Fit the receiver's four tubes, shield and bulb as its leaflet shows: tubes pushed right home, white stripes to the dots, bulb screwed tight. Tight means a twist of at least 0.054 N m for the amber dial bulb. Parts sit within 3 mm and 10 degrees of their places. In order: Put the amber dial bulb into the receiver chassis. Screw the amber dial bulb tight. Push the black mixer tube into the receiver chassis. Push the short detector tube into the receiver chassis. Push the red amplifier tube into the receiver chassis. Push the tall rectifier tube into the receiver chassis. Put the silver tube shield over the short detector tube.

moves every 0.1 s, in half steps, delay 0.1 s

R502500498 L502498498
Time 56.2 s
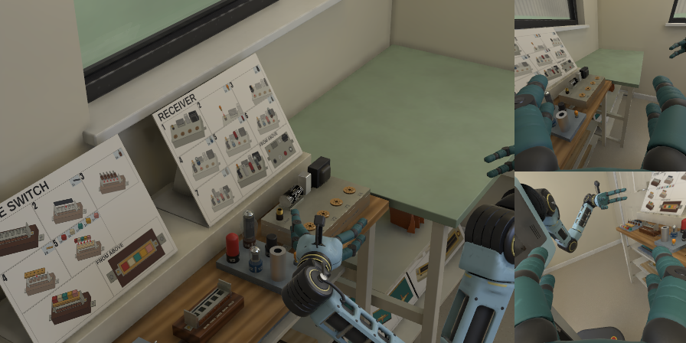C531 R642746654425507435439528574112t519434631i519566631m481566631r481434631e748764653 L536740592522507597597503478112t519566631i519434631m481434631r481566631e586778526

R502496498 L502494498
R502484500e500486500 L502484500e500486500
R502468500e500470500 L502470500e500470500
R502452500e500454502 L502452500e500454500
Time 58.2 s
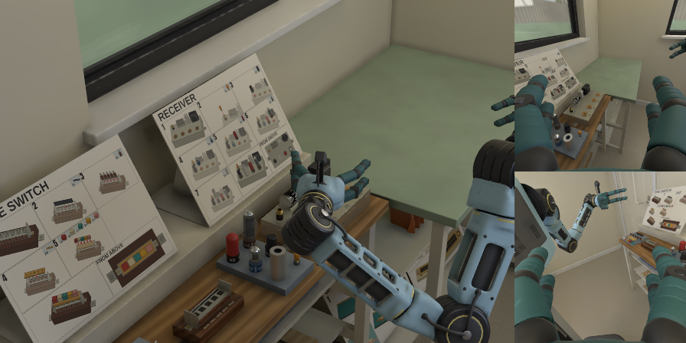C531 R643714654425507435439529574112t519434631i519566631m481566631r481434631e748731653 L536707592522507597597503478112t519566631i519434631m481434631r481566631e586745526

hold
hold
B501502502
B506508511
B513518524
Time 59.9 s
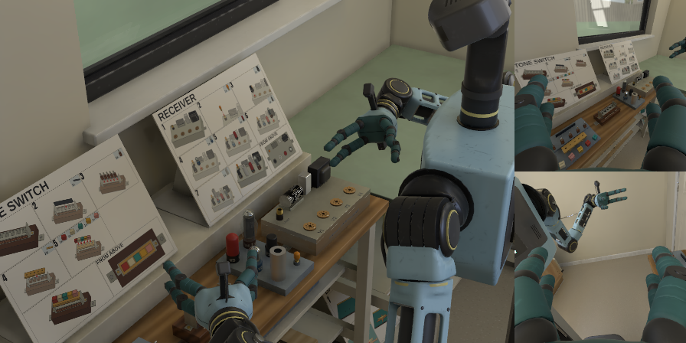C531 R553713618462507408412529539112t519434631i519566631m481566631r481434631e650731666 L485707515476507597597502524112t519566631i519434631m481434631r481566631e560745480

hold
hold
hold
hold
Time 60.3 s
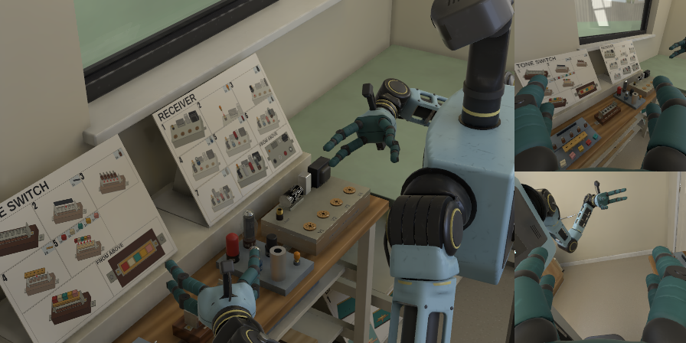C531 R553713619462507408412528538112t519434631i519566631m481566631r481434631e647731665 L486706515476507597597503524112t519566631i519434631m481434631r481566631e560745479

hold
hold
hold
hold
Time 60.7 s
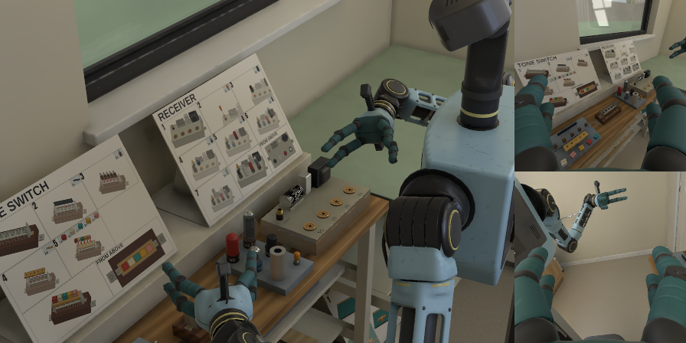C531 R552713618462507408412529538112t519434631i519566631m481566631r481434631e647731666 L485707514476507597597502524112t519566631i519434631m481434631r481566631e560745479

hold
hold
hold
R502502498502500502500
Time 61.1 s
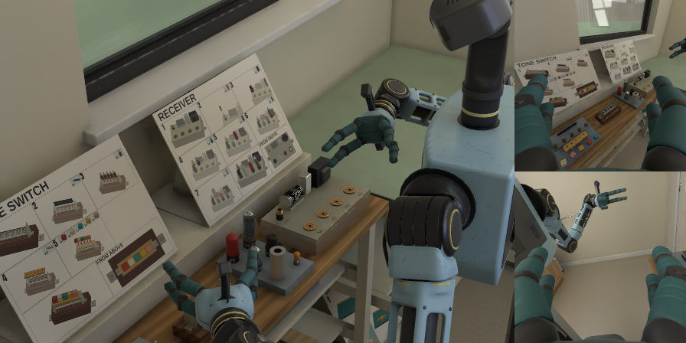C531 R553713618462507408412529538112t519434631i519566631m481566631r481434631e647731666 L485707515476507597597503524112t519566631i519434631m481434631r481566631e560745479

R500510494512496512500
R494524488526490526500
R488542480542482544500
R482562474559474563500
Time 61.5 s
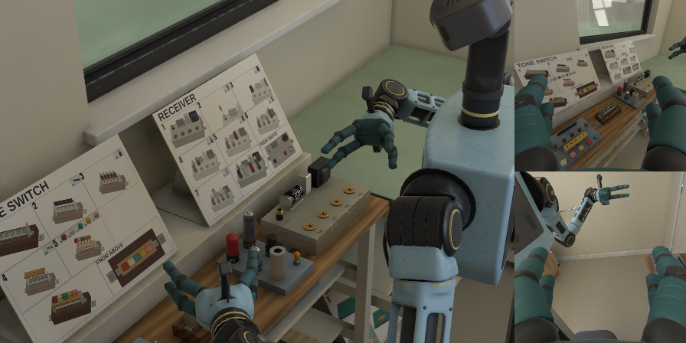C531 R552716617464512407409517537112t519434631i519566631m481566631r481434631e646731666 L485707515476507597597503524112t519566631i519434631m481434631r481566631e560745479

R478580472575462579500e438514519
R472594474589448593500
R468606484603434603500
R462612500613418609500
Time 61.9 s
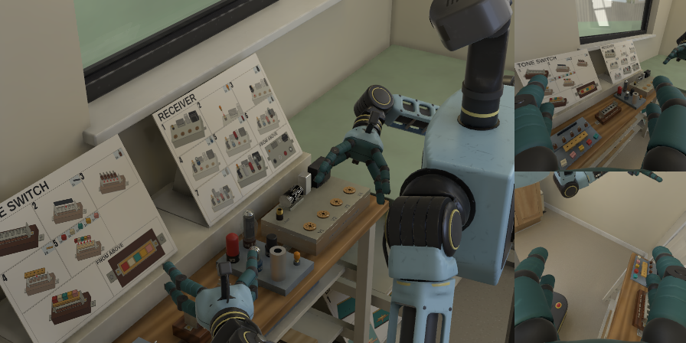C531 R548730612474536410408463512112t519434631i519566631m481566631r481434631e636734669 L485707515476507597597503524112t519566631i519434631m481434631r481566631e560745479

R456614520621402611500
R448608543627388605500e400472537
R441594569631378595500e402460539
R437574591635372581500e406450537
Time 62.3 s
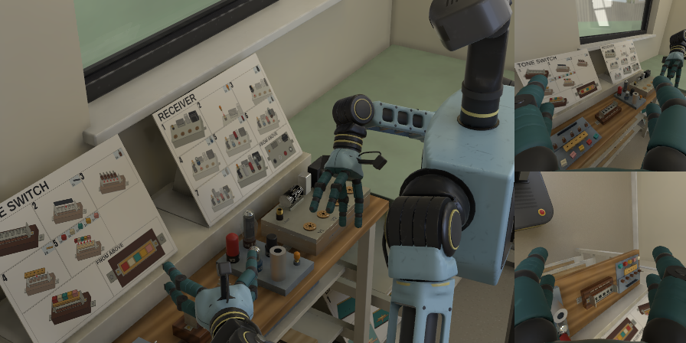C531 R541750616482576438460437434112t519434631i519566631m481566631r481434631e621733674 L485707515476507597597502524112t519566631i519434631m481434631r481566631e560745479

R435550609635374563500e414446531
R435524617632380545500e424444527
R439502617624394529500e434444523
R445484609610410517500e446448519
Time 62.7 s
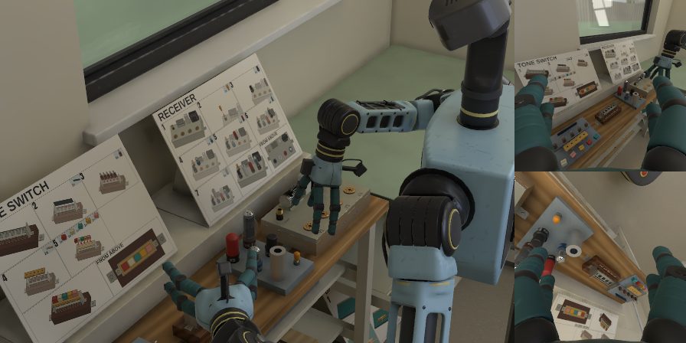C531 R529759634476597491536500407112t519434631i519566631m481566631r481434631e607725679 L485707515476507597597502524112t519566631i519434631m481434631r481566631e560745479

R455474594594428509500e458454516
R467472574576446503500
R479476552554464501500
R490484528
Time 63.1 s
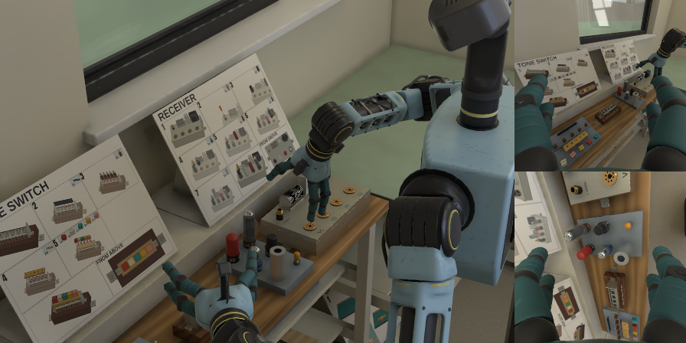C531 R522755650467590528567544440112t519434631i519566631m481566631r481434631e599717682 L485707515476507597597502524112t519566631i519434631m481434631r481566631e560745479

R496492512514492500500
R500496504
hold
hold
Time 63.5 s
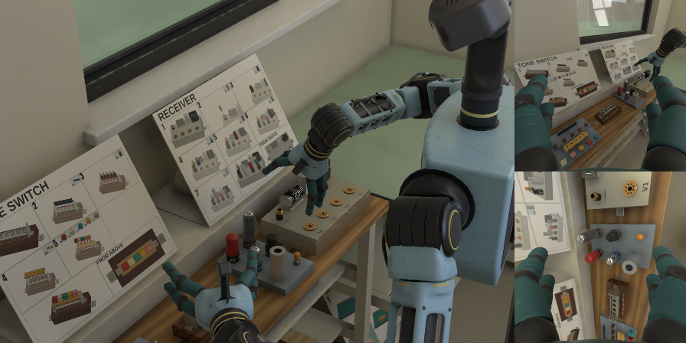C531 R520754652465587535571549449112t519434631i519566631m481566631r481434631e598715683 L485707515476507597597502524112t519566631i519434631m481434631r481566631e560745479

hold
hold
hold
R506498500
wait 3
R504510500498500494500t500502500i500498500m500498500r500502500
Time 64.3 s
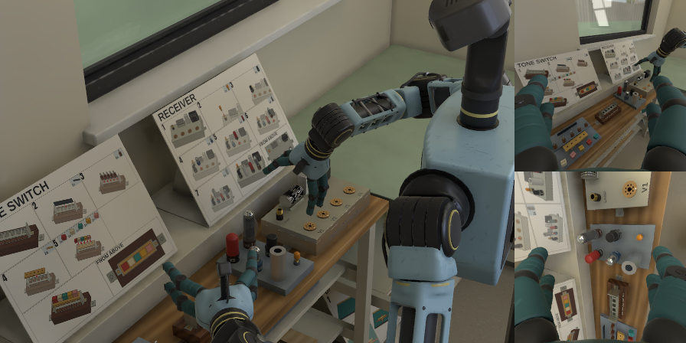C531 R521754652465587535571549449112t519434631i519566631m481566631r481434631e598715683 L485707515476507597597502524112t519566631i519434631m481434631r481566631e560745479

R504520500494500488500t500512500i500488500m500488500r500512500
R504536500492500480500
R504546500490500474500t500511500i500489500m500489500r500511500
R504556500488500468500t500511500i500489500m500489500r500510500
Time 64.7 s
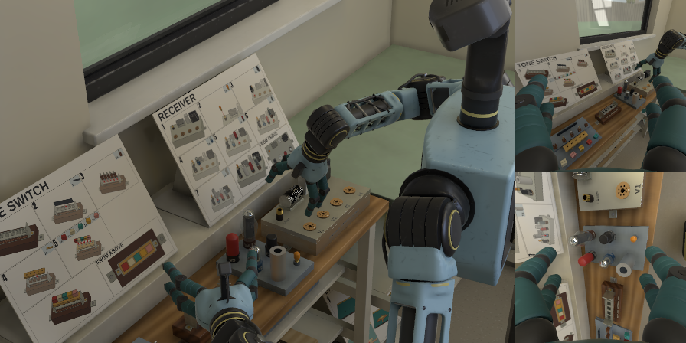C531 R521758652472590532574542447095t519445631i519556631m481556631r481444632e597716682 L485707515476507597597502524112t519566631i519434631m481434631r481566631e560745479

R504560498486500464500t500511500i500489500m500489500r500511500
R504562498484500464500t500511500i500489500m500489500r500511500
R504564498486500464500t500511500i500489500m500490500r500510500
R504560498486500466500t500511500i500489500m500489500r500511500
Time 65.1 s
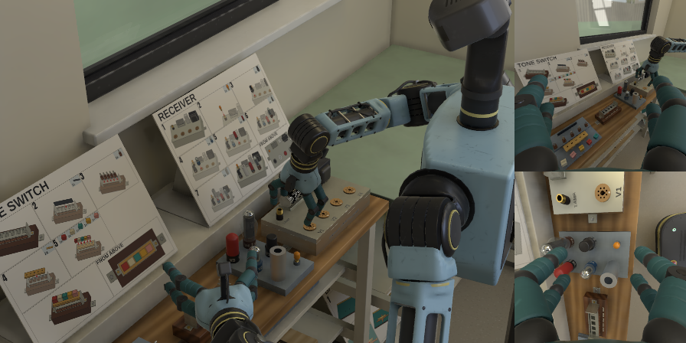C531 R522768652491596525580522445070t519458631i519544631m481544631r481456632e592718679 L485707515476507597597502524112t519566631i519434631m481434631r481566631e560745479

R504556498488500468500t500511500i500489500m500489500r500511500
R506546498490500474500t500505500i500490500m500490500r500510500
R506534500492500480500t500504500i500495500m500495500r500505500
R504520500i500498499m500498499r500502499
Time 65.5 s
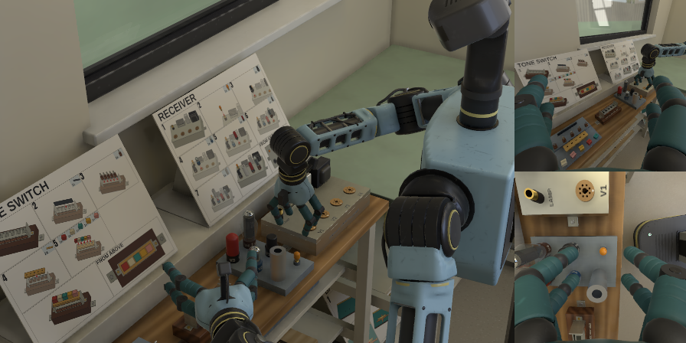C531 R523777651509598518583503444048t519468631i519533632m481533632r481467632e587721675 L485707515476507597597502524112t519566631i519434631m481434631r481566631e560745479

Rt500508498i500491498m500491498r500509498
Rt500501500i500498500m500498500r500502500
Rt500499500
hold
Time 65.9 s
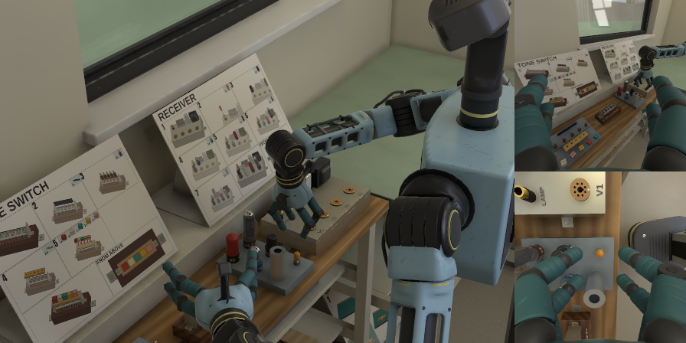C531 R523779651512598517583500444039t519473631i519528631m481528631r481472631e586722674 L485707515476507597597502524112t519566631i519434631m481434631r481566631e560745479

Ri500502500
Rm500501500
R502502500t500505500i500495500m500494500r500506500
R504516504i500495500
R506534506t500505500i500495500
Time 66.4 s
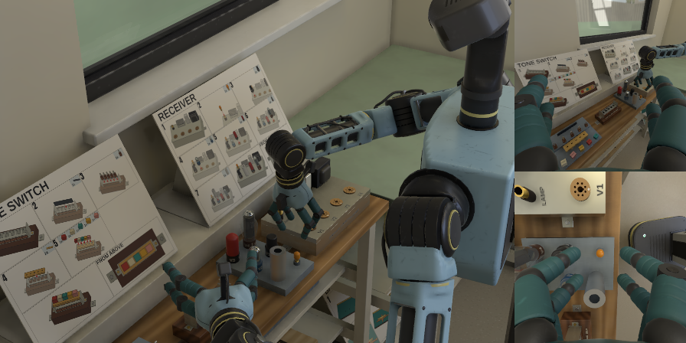C531 R523779651512598517583500444039t519472631i519528631m481528631r481472631e586722674 L485707515476507597597502524112t519566631i519434631m481434631r481566631e560745479

R510550510t500503499i500496499m500496499r500505499
R510560512t500507498i500489497m500490497r500511497
R510562512t500501500i500499500m500499500r500501500
R510560512m500502501
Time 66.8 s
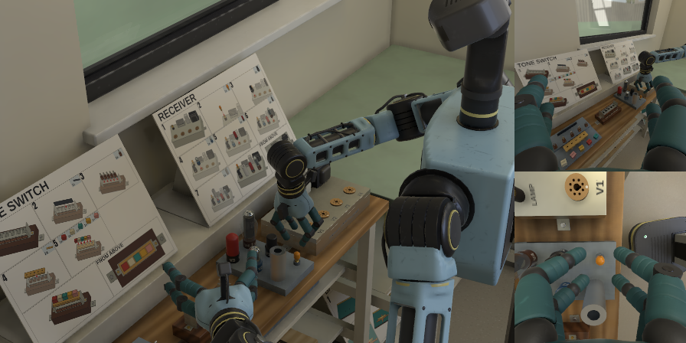C531 R524787653512598517583499444025t519479630i519520630m481520630r481481630e587724673 L485707515476507597597502524112t519566631i519434631m481434631r481566631e560745479

R510550510r500495501
R508540508
R506530506m500501500
R504522504t500506500i500494500m500493500r500506500
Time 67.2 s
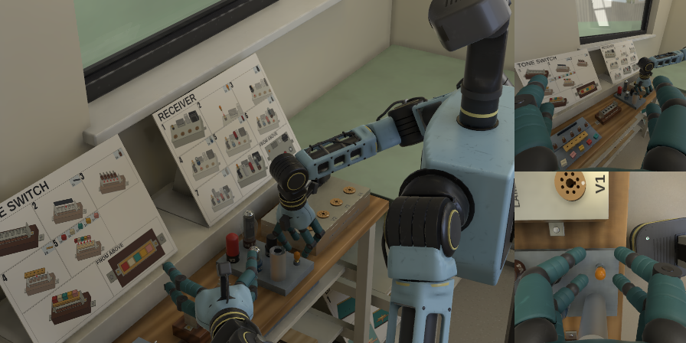C531 R525796654512598517583499444030t519477631i519523631m481523631r481477631e588726672 L485707515476507597597502524112t519566631i519434631m481434631r481566631e560745479

R504514502t500512500i500488500m500487500r500512500
R504510502t500512500i500488500r500512500
Rt500503499i500496499m500495498r500504499
Rt500505497i500490496m500489495r500510496
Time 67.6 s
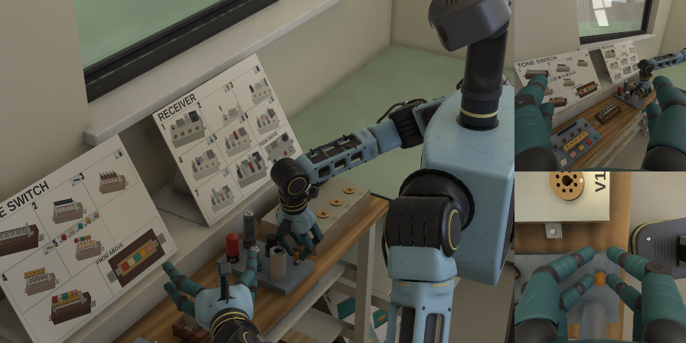C531 R525798655512598517583500444009t519488631i519513631m481514632r481486631e588727672 L485707515476507597597502524112t519566631i519434631m481434631r481566631e560745479

Rt500508496i500485493m500483492r500516493
Rt500511495i500483492m500481491r500519491
Rt500507497i500489495
Rt500503499i500495498m500486494r500515494
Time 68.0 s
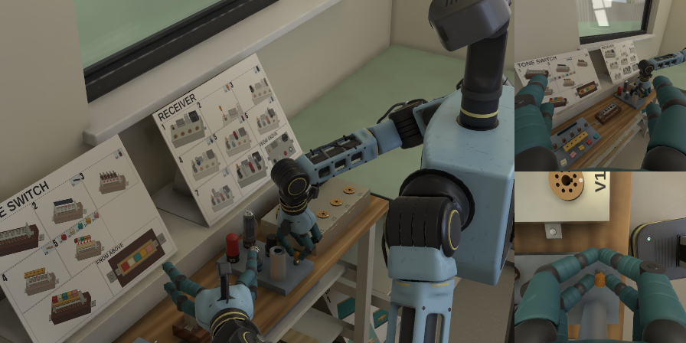C531 R525798655512598517583500444000t519493628i519504627m481512630r481487630e589727672 L485707515476507597597502524112t519566631i519434631m481434631r481566631e560745479

Rt500496502i500505502m500496499r500504499
Rt500495502i500507502r500503499
Ri500506502m500496499
Rt500501500i500499500m500492497r500508497
Rt500507497i500490496m500485493r500515493
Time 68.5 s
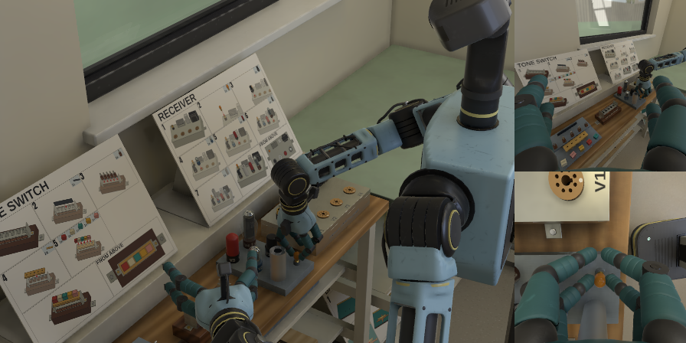C531 R525798655512598517583500444005t519488630i519509629m481513631r481486631e589727672 L485707515476507597597502524112t519566631i519434631m481434631r481566631e560745479

Rt500510496i500486493m500481491r500519491
Ri500489495
Rt500501500i500498500m500488496r500512496
R502498500t500495502i500507502m500497499r500503499
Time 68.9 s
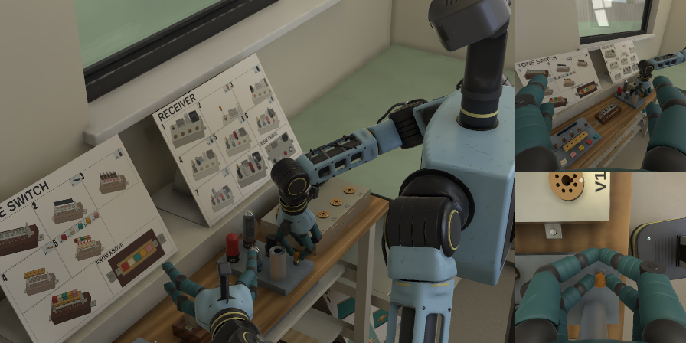C531 R525798655512598517583500444000t519493628i519504627m481512630r481487630e589727672 L485707515476507597597502524112t519566631i519434631m481434631r481566631e560745479

R502484500i500506502
R502466502t500497501i500504501m500495498r500505498
R500442508t500504498i500494497m500487494r500513495
R498424518t500510496i500486494m500481491r500519492
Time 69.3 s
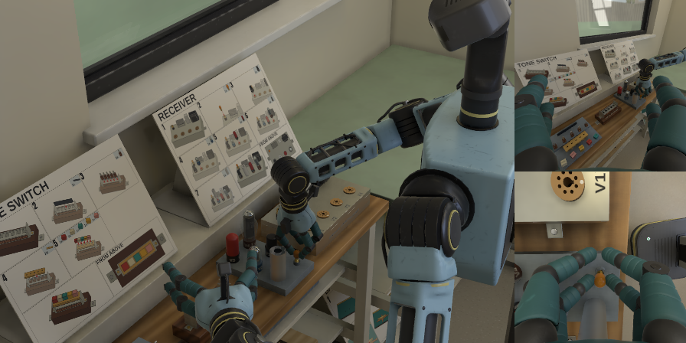C531 R525796655512598517583500444005t519489630i519510629m481513631r481486631e589726672 L485707515476507597597502524112t519566631i519434631m481434631r481566631e560745479

R492424544t500509496
R483432574t500505498i500493497m500484493r500516493
R475454602t500497501i500504501m500493498r500506498
R469474620t500495502i500507502m500496499r500503499
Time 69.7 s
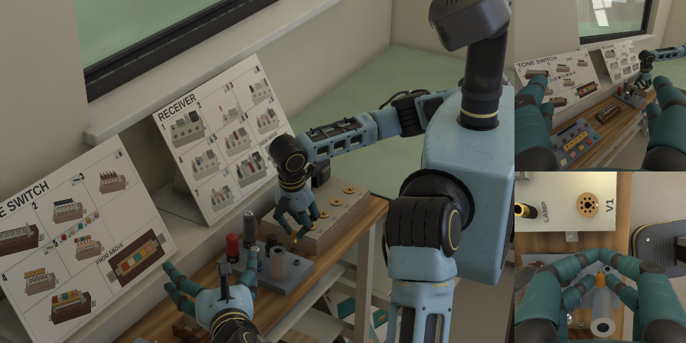C531 R524785661512598517583500444000t519493628i519504627m481512630r481487630e589722676 L485707514476507597597502524112t519566631i519434631m481434631r481566631e560745479

R469490624i500506502m500496499
R471496620t500501500i500499500m500491497r500509497
R477500602t500507497i500490496m500483493r500516493
R483504580t500509496i500487494m500481491r500519491
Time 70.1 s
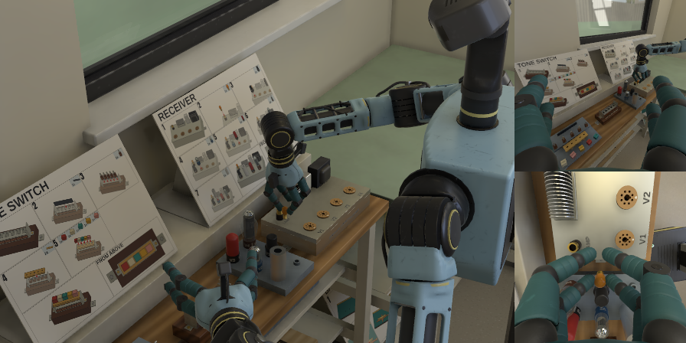C531 R518782680512598516583499444005t519489630i519510629m481513631r481486631e587717677 L485707515476507597597502524112t519566631i519434631m481434631r481566631e560745479

R489504550i500489495
R496504524t500500499i500498499m500489495r500512495
Rt500495502i500507503m500497499r500503499
hold
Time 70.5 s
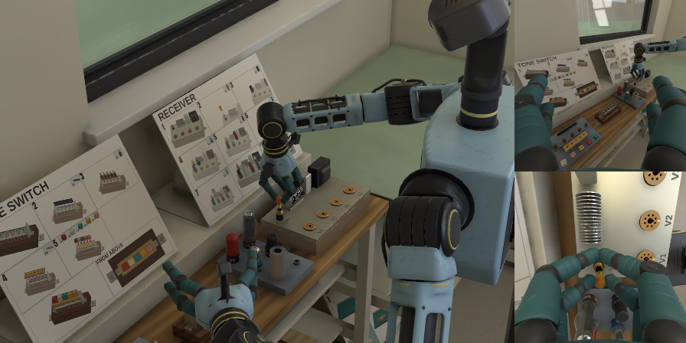C531 R516782690512598516583499444000t519492628i519505627m481512631r481487630e585716677 L485707515476507597597503524112t519566631i519434631m481434631r481566631e560745479

Rt500498501i500504501m500495498r500505498
Rt500504498i500494497m500487494r500513495
Rt500509496i500486493m500481491r500519491
Rt500509496i500487494
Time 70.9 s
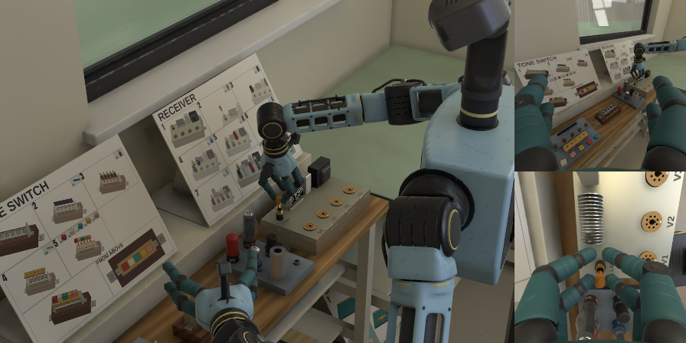C531 R516783691512598517583500444003t519489629i519509629m481513631r481486631e585716676 L485707515476507597597502524112t519566631i519434631m481434631r481566631e560745479

Rt500504498i500494497m500485493r500515493
Rt500497501i500505502m500495498r500505498
Rt500495502i500507503m500497499r500503499
hold
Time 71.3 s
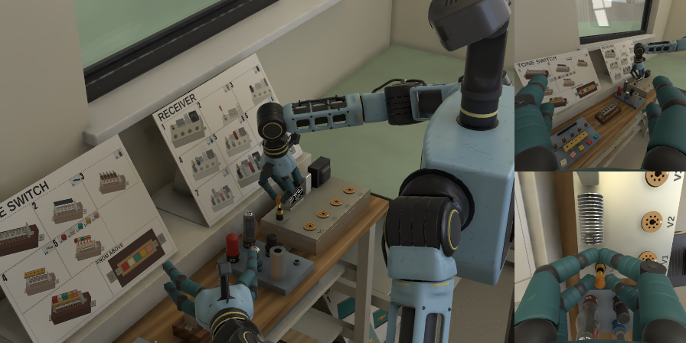C531 R516783691512598517583500444000t519492628i519505627m481512630r481487630e585716677 L485707515476507597597502524112t519566631i519434631m481434631r481566631e560745479

Rt500500501i500501500m500492497r500508497
R504500500t500506498i500491496m500485494r500515494
R504504502500500504500t500510496i500486494m500481492r500519492
R504506502
